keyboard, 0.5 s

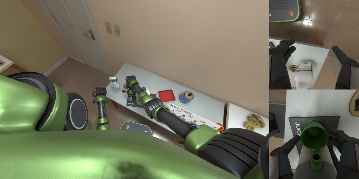R -35 893 352, 1 100 1, 6 -1 100, 78, tips 0 -48 145, 12 47 146, -12 47 147. L -323 839 306, 0 100 0, -93 0 37, 103, tips 0 60 146, 12 -60 147, -12 -60 147. Base. Camera 964, 0 90 44, 100 0 0

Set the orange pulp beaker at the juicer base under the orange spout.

R> a10 r26 w1
